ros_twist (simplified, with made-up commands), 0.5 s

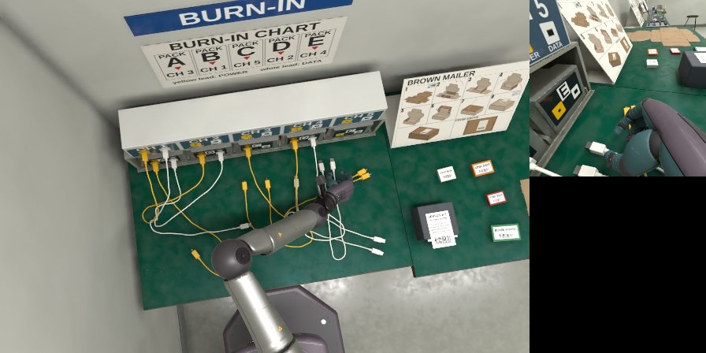R 616 -264 54, 64 -3 -76, -5 -100 0, 14, tips 14 27 124, 15 67 125, 7 43 74, -10 40 66, -21 39 60. Base. Camera 363 34 1581, 18 -4 -98, -17 -99 0

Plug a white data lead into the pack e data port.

twist: {linear: {x: 0.048, y: -0.001, z: -0.056}, angular: {x: -0.01, y: 0.12, z: -0.02}}
gripper: {position: 0.009}
thumb: {thumb_x: 0.002, thumb_y: 0.011, thumb_z: 0.001}
index: {index_x: 0.000, index_y: -0.006, index_z: 0.002}
middle: {middle_x: 0.000, middle_y: 0.000, middle_z: 0.000}
ring: {ring_x: 0.000, ring_y: 0.000, ring_z: 0.000}
little: {little_x: 0.000, little_y: 0.000, little_z: 0.000}
cmd_vel: {linear: {x: 0.000, y: 0.000}, angular: {z: 0.000}}
